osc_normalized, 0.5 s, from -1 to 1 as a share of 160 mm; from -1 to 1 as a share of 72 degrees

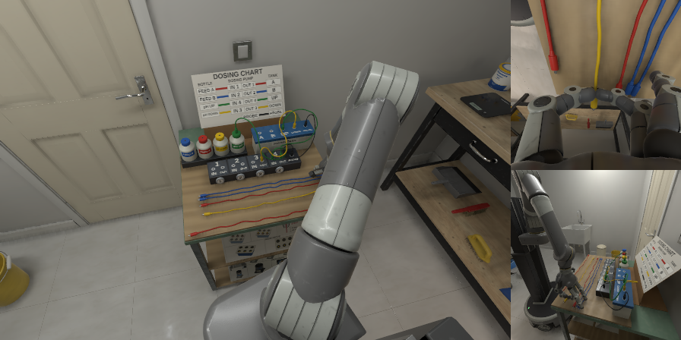R 411 -453 805, -4 -15 -99, 97 -24 0, 0, tips 0 -12 159, 30 99 174, 0 9 161, -30 101 174. Base. Head -28 50. Camera 8 121 1665, 57 -30 -77, -46 -89 0

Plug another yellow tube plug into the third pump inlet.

[0.051, 0.038, 0.134, 0.001, 0.000, -0.075, 1.00, 0.000, 0.000, 0.000, 0.000, -0.018, 0.011, 0.000, 0.000, 0.000, 0.000, 0.000, 0.000, 0.000, 0.000, 0.000, 0.000, 0.000]
